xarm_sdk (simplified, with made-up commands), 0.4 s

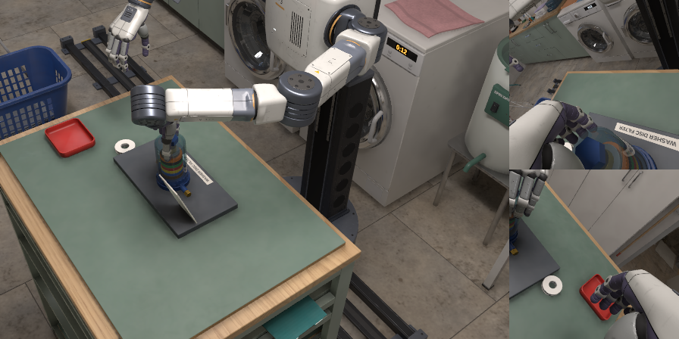R 546 -125 1118, 0 0 -100, 94 34 0, 67, tips 15 6 124, 21 88 125, 4 88 125, -12 89 122, -28 91 109. L 607 157 1061, 0 0 -100, 64 77 0, 71, tips 15 -4 125, 21 -91 126, 4 -91 125, -13 -90 121, -28 -90 109. Base. Camera 1100 1122 2024, -44 -57 -70, -81 59 3
right.set_servo_cartesian([545.5, -125.2, 1117.6, -179.9, -0.1, 110.0])
right.set_gripper_position(596)
right.move_thumb(15.1, 5.8, 124.4)
right.move_index(21.0, 88.3, 125.4)
right.move_middle(4.0, 88.0, 125.3)
right.move_ring(-12.4, 89.1, 121.7)
right.move_little(-27.6, 90.5, 108.8)
left.set_servo_cartesian([607.4, 157.0, 1061.4, 179.9, -0.1, 140.5])
left.set_gripper_position(632)
left.move_thumb(14.9, -4.4, 124.6)
left.move_index(20.8, -90.6, 125.6)
left.move_middle(3.6, -91.0, 125.5)
left.move_ring(-12.8, -90.4, 121.1)
left.move_little(-27.8, -89.8, 108.9)
base.move(0.0, 0.0, 0.0)

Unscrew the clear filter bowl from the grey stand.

right.set_servo_cartesian([545.2, -124.7, 1117.8, -179.9, -0.1, 110.0])
right.set_gripper_position(600)
right.move_thumb(15.1, 5.1, 124.8)
right.move_index(21.0, 88.8, 125.6)
right.move_middle(4.1, 88.2, 125.3)
right.move_ring(-12.5, 89.0, 121.7)
right.move_little(-27.2, 90.9, 108.8)
left.set_servo_cartesian([606.7, 157.2, 1062.1, 179.6, -0.2, 161.2])
left.set_gripper_position(490)
left.move_thumb(15.1, -5.9, 124.6)
left.move_index(20.9, -88.7, 125.5)
left.move_middle(4.6, -89.2, 125.5)
left.move_ring(-12.8, -84.4, 121.1)
left.move_little(-27.9, -87.3, 109.1)
base.move(0.0, 0.1, 0.0)
